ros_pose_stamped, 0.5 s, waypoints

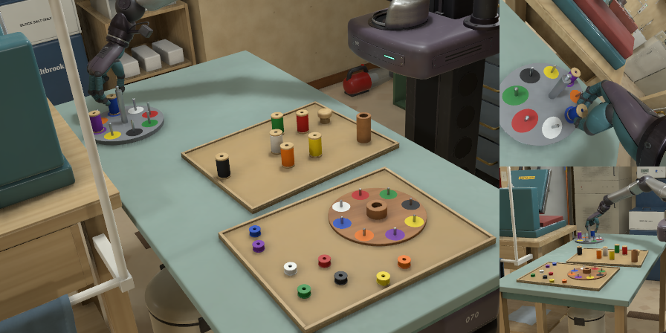R 675 -391 838, 0 1 -100, 98 22 0, 25, tips 14 27 124, 24 67 125, 6 66 125, -11 43 56, -22 41 51. Base. Camera 1058 1156 1501, -38 -77 -51, -87 49 -10
pose: {position: {x: 0.6749, y: -0.3908, z: 0.8381}, orientation: {x: -0.626, y: -0.780, z: -0.002, w: 0.003}}
gripper: {position: 0.0251}
thumb: {thumb_x: 0.0143, thumb_y: 0.0266, thumb_z: 0.1244}
index: {index_x: 0.0239, index_y: 0.0669, index_z: 0.1252}
middle: {middle_x: 0.0057, middle_y: 0.0664, middle_z: 0.1246}
ring: {ring_x: -0.0106, ring_y: 0.0431, ring_z: 0.0558}
little: {little_x: -0.0220, little_y: 0.0414, little_z: 0.0513}
base: {forward: 0.0000, left: 0.0000, turn_left: 0.000}

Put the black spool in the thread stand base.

pose: {position: {x: 0.6675, y: -0.3543, z: 0.9169}, orientation: {x: -0.565, y: -0.825, z: -0.001, w: 0.004}}
gripper: {position: 0.0362}
thumb: {thumb_x: 0.0153, thumb_y: 0.0213, thumb_z: 0.1244}
index: {index_x: 0.0239, index_y: 0.0729, index_z: 0.1252}
middle: {middle_x: 0.0067, middle_y: 0.0726, middle_z: 0.1256}
ring: {ring_x: -0.0104, ring_y: 0.0415, ring_z: 0.0625}
little: {little_x: -0.0221, little_y: 0.0402, little_z: 0.0556}
base: {forward: 0.0003, left: -0.0003, turn_left: 0.000}
